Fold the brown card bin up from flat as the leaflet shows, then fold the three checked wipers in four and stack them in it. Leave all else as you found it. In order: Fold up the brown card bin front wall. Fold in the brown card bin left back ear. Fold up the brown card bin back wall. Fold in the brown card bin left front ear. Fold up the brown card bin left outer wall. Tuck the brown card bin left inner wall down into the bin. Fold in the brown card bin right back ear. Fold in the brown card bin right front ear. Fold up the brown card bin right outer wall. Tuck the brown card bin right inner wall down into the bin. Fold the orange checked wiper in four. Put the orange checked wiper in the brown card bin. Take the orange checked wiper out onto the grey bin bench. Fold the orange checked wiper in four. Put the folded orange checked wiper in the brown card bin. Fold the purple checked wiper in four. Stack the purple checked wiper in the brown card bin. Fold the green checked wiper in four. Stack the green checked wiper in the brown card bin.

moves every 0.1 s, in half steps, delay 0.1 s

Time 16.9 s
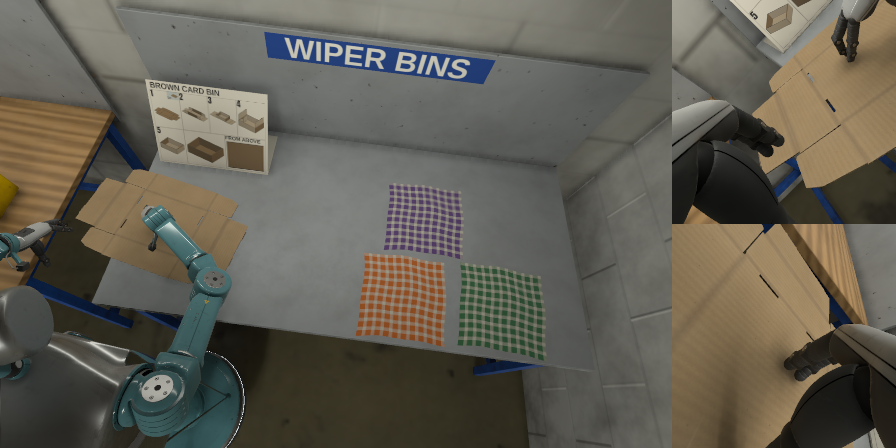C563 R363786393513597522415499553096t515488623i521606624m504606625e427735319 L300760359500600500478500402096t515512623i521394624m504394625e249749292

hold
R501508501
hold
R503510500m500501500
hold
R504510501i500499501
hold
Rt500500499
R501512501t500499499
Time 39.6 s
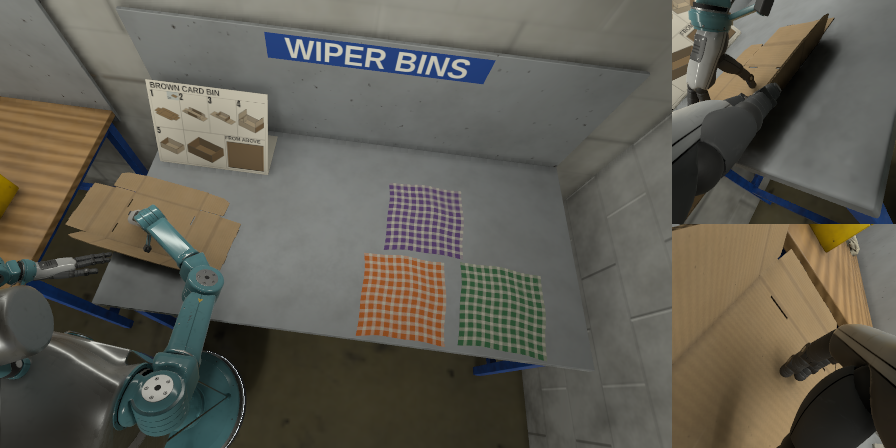C563 R354785389508597525407498536093t519493623i521595627m504606625e424733320 L315776335512598487428499431029t555396574i527357596m504346602e251753271

R513496504t497497501i500506499e512490505 L488526495
R519500506t497497500i500511497e514490505 L493522499503500500500
R520502507t497497499i500511497e514492505 L499520504
R520504505e513494504 L505518510500500500500
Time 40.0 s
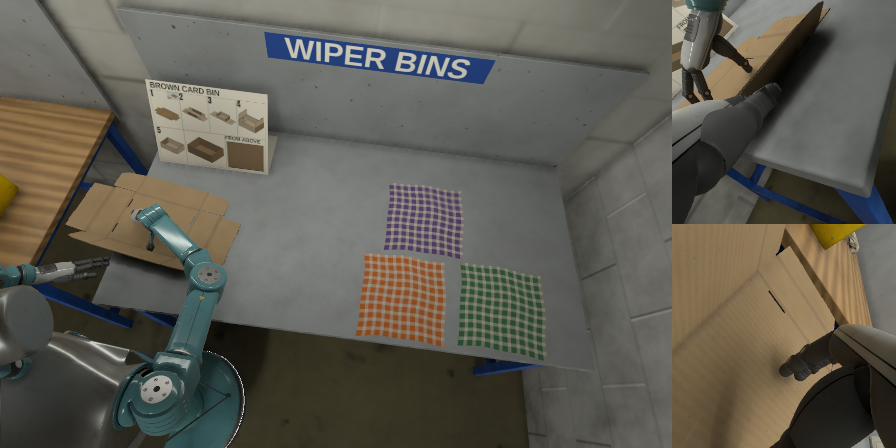C563 R357784390508597524407498536096t516490623i522601626m504606625e427731321 L313781334512599488428500431029t555396574i527357596m504346602e252753267

R519506506 L512514519
R514508505t500499500 L517510523
R509510505 L517508520
R504508504 L514506515
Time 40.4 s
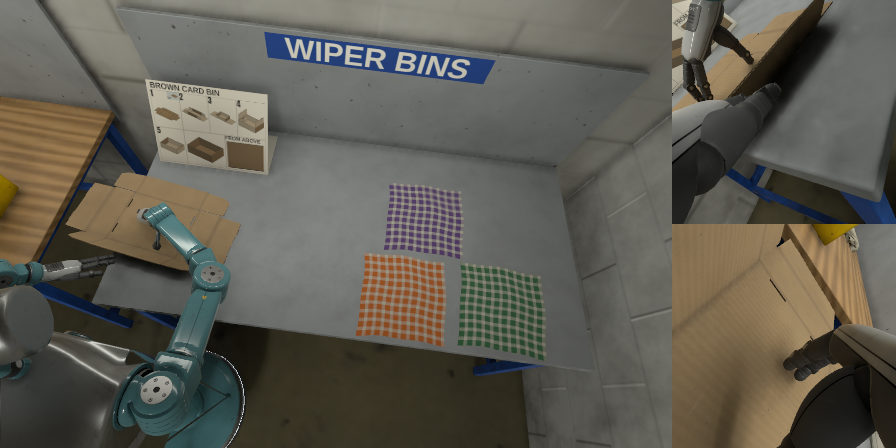C563 R361785391508597524407498536096t515488623i522606624m504606625e428731321 L316784338512598487428500431029t555396574i527357596m504346602e254755272

hold
hold
Ri499500500
hold
hold
